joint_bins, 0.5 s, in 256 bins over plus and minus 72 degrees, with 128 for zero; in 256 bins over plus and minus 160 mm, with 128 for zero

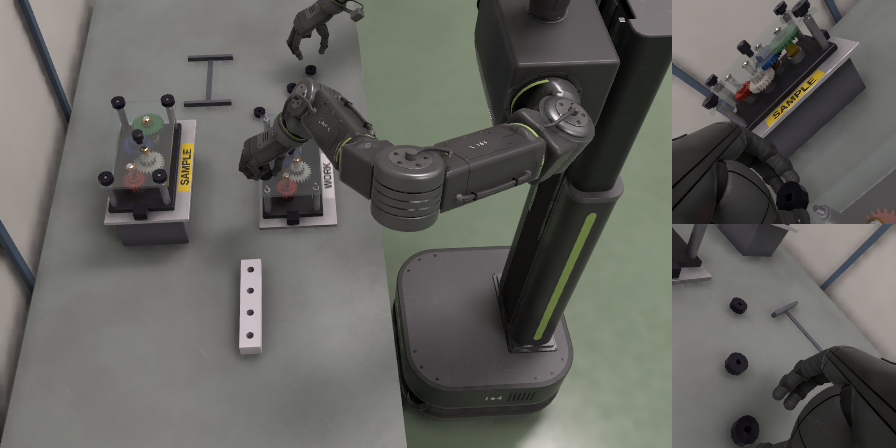R joints 108 85 -127 127 53 -45 47, 440 -314 60, 0 1 -100, 98 18 0, 37, tips 13 14 105, 20 64 106, 6 64 106, -9 34 56, -18 32 50. L joints 110 36 -115 113 61 -65 87, 536 100 135, 0 1 -100, -100 0 0, 19, tips 13 -22 104, 20 -53 105, 5 -54 105, -8 -35 48, -18 -35 43. Torso joints 711. Base. Camera 457 1000 1173, -3 -60 -80, -100 5 0

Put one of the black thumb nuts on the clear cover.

128 127 128 128 127 128 129 117 128 128 128 128 128 128 128 128 128 128 128 128 128 128 128 128 129 128 128 128 128 128 13 128 128 128 128 128 128 128 128 128 128 128 128 128 128 128 128 128 128 128
